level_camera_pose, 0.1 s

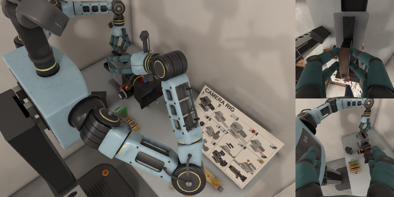R -59 526 576, -53 54 66, 84 22 50, 112, tips 19 -66 131, 19 66 131, -19 66 131, -19 -66 131. L -147 822 997, 0 96 -29, 75 20 63, 17, tips 19 17 130, 19 -17 131, -19 -18 131, -19 16 131. Base. Camera 1113, 0 78 62, 100 0 0
R485632394447554566584522550112t500500500i500500500m500500500r500500500 L463706499500596471575520563017t500500500i500500500m500500500r500500500 B500500500

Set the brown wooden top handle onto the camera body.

R485632394447554566584521550112 L463707499500596471575520563003t500472485i500541472m500541473r500459471
